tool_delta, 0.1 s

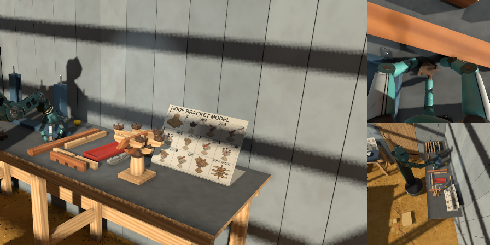R -665 677 1787, 0 100 0, -70 0 -72, 55, tips 0 -36 153, 31 18 153, -31 18 153. Base. Camera 696, 2 29 96, 100 -7 0

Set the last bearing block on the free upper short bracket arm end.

R500500500500500500491t500505500i496497500m505497500 B500500500
